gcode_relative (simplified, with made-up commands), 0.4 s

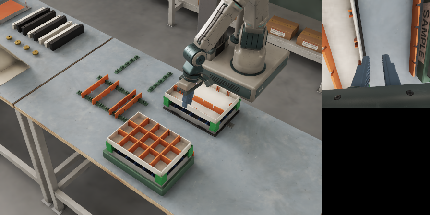R 18 -432 128, -1 -15 -99, -2 -99 15, 20. Base. Camera 723 -1505 1345, -44 57 -70, 79 61 0

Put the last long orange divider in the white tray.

G91 G1 X-0.4 Y-83.8 Z-28.4 A-9.3 B0.3 C0.5 S23.2
